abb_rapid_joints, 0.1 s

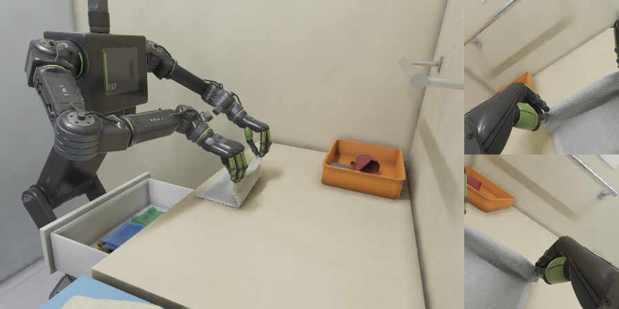R joints 63 32 -82 108 11 -73 85, 550 -57 916, 32 10 -94, 95 0 33, 0, tips 14 37 125, 19 50 126, 3 50 126, -12 47 122, -27 49 110. L joints 48 44 -62 113 15 -65 69, 547 146 920, 31 -12 -94, -95 0 -32, 0, tips 15 -37 125, 23 -51 126, 4 -51 126, -12 -47 122, -27 -49 109. Torso joints 440. Base. Camera 859 -877 1293, -35 87 -34, 92 39 5
T_ROB_R: MoveAbsJ [62.8,31.6,-82.4,107.9,11.4,-73.1,84.6], vmax, fine, tool0;
T_ROB_R: g_MoveTo 0.0;
T_ROB_R: Set_thumb [14.3,36.7,125.3];
T_ROB_R: Set_index [19.0,50.5,125.5];
T_ROB_R: Set_middle [3.1,49.8,125.8];
T_ROB_R: Set_ring [-12.5,47.1,122.0];
T_ROB_R: Set_little [-27.2,49.0,109.6];
T_ROB_L: MoveAbsJ [47.6,44.4,-62.3,113.4,14.5,-64.7,69.1], vmax, fine, tool0;
T_ROB_L: g_MoveTo 0.0;
T_ROB_L: Set_thumb [15.4,-36.9,124.7];
T_ROB_L: Set_index [22.9,-50.7,125.7];
T_ROB_L: Set_middle [3.6,-51.4,125.6];
T_ROB_L: Set_ring [-12.3,-47.4,122.0];
T_ROB_L: Set_little [-27.3,-49.3,109.3];
Set_torso [439.7];
Set_base [0.0,0.0,0.0];

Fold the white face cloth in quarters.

T_ROB_R: MoveAbsJ [60.1,33.5,-85.6,114.3,1.4,-76.1,89.5], vmax, fine, tool0;
T_ROB_R: Set_thumb [17.3,58.3,117.7];
T_ROB_R: Set_index [19.3,37.3,120.6];
T_ROB_R: Set_middle [4.1,44.7,123.2];
T_ROB_R: Set_ring [-12.5,47.4,122.0];
T_ROB_R: Set_little [-27.5,49.4,109.6];
T_ROB_L: MoveAbsJ [41.5,47.1,-62.3,120.2,3.3,-64.6,74.4], vmax, fine, tool0;
T_ROB_L: Set_thumb [17.1,-56.5,117.4];
T_ROB_L: Set_index [20.1,-39.1,120.9];
T_ROB_L: Set_middle [4.2,-46.2,123.1];
T_ROB_L: Set_ring [-12.3,-47.3,122.0];
T_ROB_L: Set_little [-27.6,-49.3,109.2];
Set_base [0.0,-0.1,0.0];
